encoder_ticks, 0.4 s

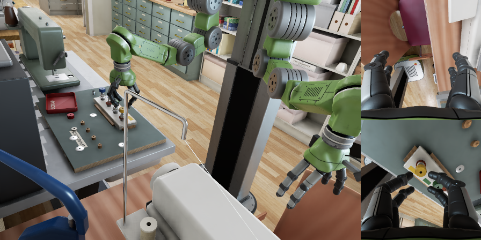R joints -7 -20 80 52 99 165 155, 457 -173 117, -10 -10 -99, 70 -71 0, 30, tips 19 -23 146, 18 23 147, -18 23 146, -18 -23 146. L joints 53 -17 95 38 114 155 -135, 333 527 181, 0 0 -100, 96 -28 0, 126, tips 18 74 147, 18 -74 147, -18 -74 147, -18 74 147. Torso joints 670. Base. Camera 904 660 625, -58 -63 -52, -78 61 12
1971,1824,2957,2636,3179,3925,3806,30,19,-23,146,18,23,147,-18,23,146,-18,-23,146,2647,1852,3126,2481,3345,3812,515,126,18,74,147,18,-74,147,-18,-74,147,-18,74,147,670,0,0,2048

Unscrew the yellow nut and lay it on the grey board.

1974,1842,2889,2679,3197,3913,3877,30,19,-23,146,18,23,147,-18,23,147,-18,-22,147,2647,1852,3126,2481,3345,3812,515,126,18,74,147,18,-74,147,-18,-74,147,-18,74,147,670,0,0,2048
